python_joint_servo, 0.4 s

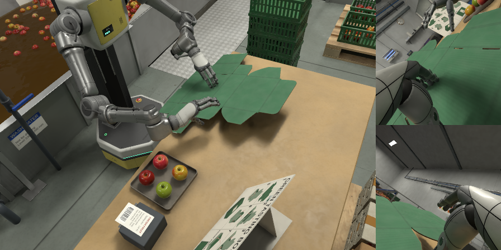R joints 36 32 -5 74 111 -50 -67, 793 -207 914, 46 68 -57, 34 45 82, 104, tips 9 -10 133, 25 112 135, 7 113 135, -11 113 131. L joints 33 33 -54 113 3 -60 39, 641 56 821, 39 -2 -92, -76 55 -34, 104, tips 9 11 133, 25 -112 135, 7 -114 135, -11 -113 131. Torso joints 670. Base. Camera 1242 -938 1812, -40 52 -75, 85 52 -10
right.servo_j([0.637, 0.559, -0.090, 1.287, 1.944, -0.870, -1.170])
right.gripper.move(0.104)
right.move_thumb(0.009, -0.010, 0.133)
right.move_index(0.025, 0.112, 0.135)
right.move_middle(0.007, 0.113, 0.135)
right.move_ring(-0.011, 0.113, 0.131)
left.servo_j([0.576, 0.582, -0.942, 1.978, 0.059, -1.044, 0.680])
left.gripper.move(0.104)
left.move_thumb(0.009, 0.011, 0.133)
left.move_index(0.025, -0.112, 0.135)
left.move_middle(0.007, -0.114, 0.135)
left.move_ring(-0.011, -0.113, 0.131)
torso.move(0.670)
base.move(0.000, 0.000, 0.000)

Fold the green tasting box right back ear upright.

right.servo_j([0.650, 0.453, -0.036, 1.125, 1.971, -0.927, -1.361])
right.move_middle(0.007, 0.112, 0.136)
left.servo_j([0.568, 0.583, -0.941, 1.971, 0.055, -1.027, 0.681])
left.move_thumb(0.009, 0.010, 0.133)
left.move_middle(0.007, -0.112, 0.136)
